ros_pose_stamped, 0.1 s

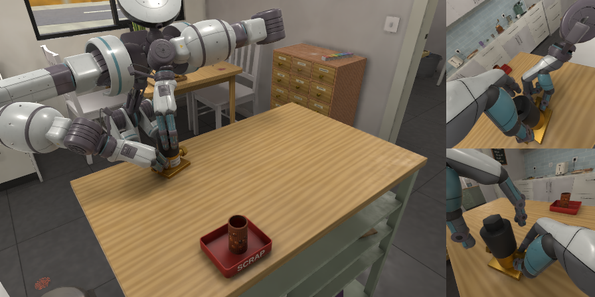R 573 -293 894, -21 61 -76, 95 31 -1, 7, tips 25 39 152, 24 77 154, 9 56 79. L 564 -248 981, -1 -1 -100, -88 47 1, 98, tips 21 1 154, 30 -117 155, 5 -117 155. Camera 1338 -715 1463, -63 58 -52, 69 72 -3
right_pose: {position: {x: 0.5729, y: -0.2932, z: 0.8942}, orientation: {x: -0.553, y: -0.758, z: -0.200, w: 0.281}}
right_gripper: {position: 0.0071}
right_thumb: {thumb_x: 0.0248, thumb_y: 0.0392, thumb_z: 0.1516}
right_index: {index_x: 0.0235, index_y: 0.0772, index_z: 0.1539}
right_middle: {middle_x: 0.0091, middle_y: 0.0560, middle_z: 0.0786}
left_pose: {position: {x: 0.5644, y: -0.2484, z: 0.9811}, orientation: {x: 0.512, y: -0.859, z: 0.000, w: 0.007}}
left_gripper: {position: 0.0980}
left_thumb: {thumb_x: 0.0215, thumb_y: 0.0014, thumb_z: 0.1536}
left_index: {index_x: 0.0298, index_y: -0.1169, index_z: 0.1547}
left_middle: {middle_x: 0.0055, middle_y: -0.1171, middle_z: 0.1549}

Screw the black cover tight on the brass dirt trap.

right_pose: {position: {x: 0.5727, y: -0.2933, z: 0.8945}, orientation: {x: -0.553, y: -0.758, z: -0.201, w: 0.281}}
right_gripper: {position: 0.0000}
right_thumb: {thumb_x: 0.0291, thumb_y: 0.0694, thumb_z: 0.1396}
right_index: {index_x: 0.0305, index_y: 0.0435, index_z: 0.1381}
right_middle: {middle_x: 0.0091, middle_y: 0.0556, middle_z: 0.0786}
left_pose: {position: {x: 0.5642, y: -0.2493, z: 0.9811}, orientation: {x: 0.696, y: -0.718, z: -0.001, w: 0.004}}
left_gripper: {position: 0.0984}
left_thumb: {thumb_x: 0.0215, thumb_y: 0.0012, thumb_z: 0.1536}
left_index: {index_x: 0.0298, index_y: -0.1168, index_z: 0.1547}
left_middle: {middle_x: 0.0055, middle_y: -0.1173, middle_z: 0.1549}
